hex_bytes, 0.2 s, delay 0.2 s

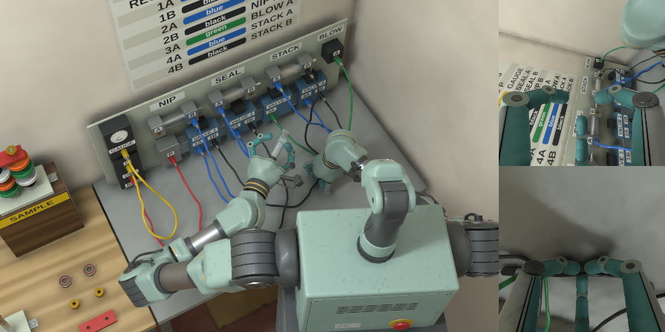R 196 1755 995, -14 98 16, -81 -3 -58, 10, tips 0 -12 133, 12 6 133, -11 7 133. L 71 1445 941, 38 -1 92, 64 72 -26, 42, tips 0 29 133, 25 -14 133, -25 -15 132. Base. Camera 1761, -1 86 51, 100 1 0

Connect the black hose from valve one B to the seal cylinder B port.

800800800800800800FFF80083E7DB7B37D87C68547D77C6800800800800800800B47800800800800800800800800800800800800
